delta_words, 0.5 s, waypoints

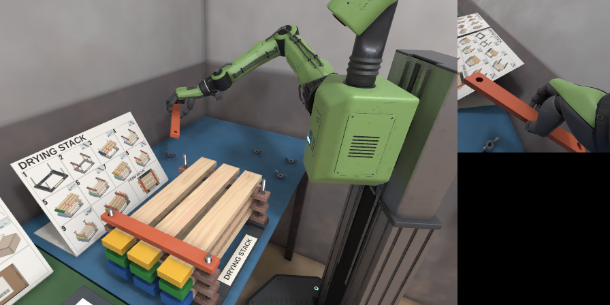R -196 412 1026, -44 90 5, -89 -43 -17, 26, tips 15 28 124, 24 69 125, 6 69 125, -10 42 56. Base. Camera 609, 1 50 87, 100 -3 0

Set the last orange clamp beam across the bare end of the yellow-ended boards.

R right 10 up 32 near 42 tipnear 3 ccw 18 tipright 12 close 15t502522493i499489497m501491497r500500500 B500500500
